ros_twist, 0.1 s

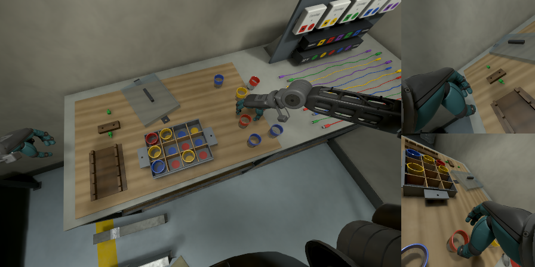R 475 -334 111, 1 0 -100, 75 66 0, 61, tips 15 9 124, 24 85 125, 6 85 125, -10 40 66. L 546 420 200, 0 0 -100, -100 1 0, 27, tips 15 -26 124, 23 -68 125, 6 -68 125, -10 -40 66. Base. Camera 216 -20 697, 38 -14 -91, -33 -94 0

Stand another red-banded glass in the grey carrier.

right_twist: {linear: {x: 0.001, y: -0.017, z: -0.021}, angular: {x: 0.00, y: 0.00, z: 0.00}}
right_gripper: {position: 0.061}
right_thumb: {thumb_x: 0.000, thumb_y: 0.000, thumb_z: 0.000}
right_index: {index_x: 0.000, index_y: 0.000, index_z: 0.000}
right_middle: {middle_x: 0.000, middle_y: 0.000, middle_z: 0.000}
right_ring: {ring_x: 0.000, ring_y: 0.000, ring_z: 0.000}
left_twist: {linear: {x: 0.000, y: 0.000, z: 0.000}, angular: {x: 0.00, y: 0.00, z: 0.00}}
left_gripper: {position: 0.027}
left_thumb: {thumb_x: 0.000, thumb_y: 0.000, thumb_z: 0.000}
left_index: {index_x: 0.000, index_y: 0.000, index_z: 0.000}
left_middle: {middle_x: 0.000, middle_y: 0.000, middle_z: 0.000}
left_ring: {ring_x: 0.000, ring_y: 0.000, ring_z: 0.000}
cmd_vel: {linear: {x: 0.000, y: 0.000}, angular: {z: 0.00}}
